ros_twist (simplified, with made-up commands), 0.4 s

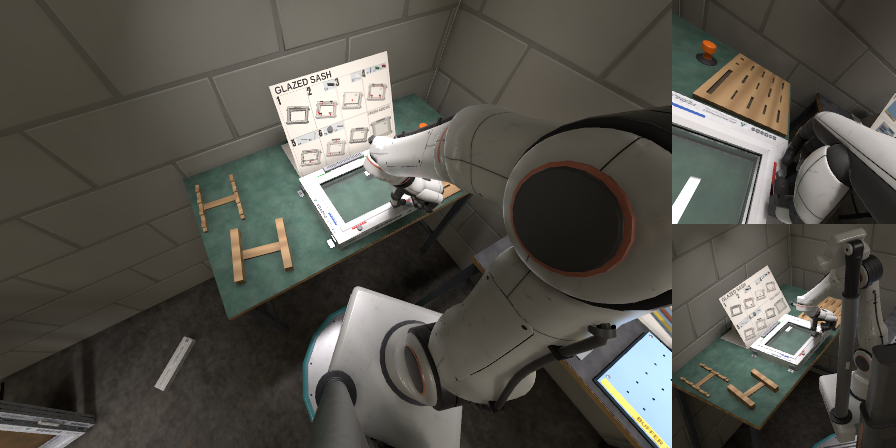R 488 94 51, 1 0 -100, 55 -84 0, 11, tips 25 42 155, 25 87 157, 9 62 97, -14 57 85, -31 57 77. Base. Camera 3 178 698, 46 15 -87, 32 -95 0

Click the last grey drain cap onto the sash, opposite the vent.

twist: {linear: {x: -0.002, y: 0.005, z: 0.006}, angular: {x: 0.04, y: 0.01, z: 0.00}}
gripper: {position: 0.012}
thumb: {thumb_x: 0.001, thumb_y: 0.008, thumb_z: 0.001}
index: {index_x: 0.001, index_y: -0.002, index_z: -0.002}
middle: {middle_x: -0.002, middle_y: 0.001, middle_z: 0.010}
ring: {ring_x: 0.000, ring_y: 0.002, ring_z: 0.016}
little: {little_x: 0.000, little_y: 0.001, little_z: 0.007}
cmd_vel: {linear: {x: 0.000, y: 0.000}, angular: {z: 0.000}}
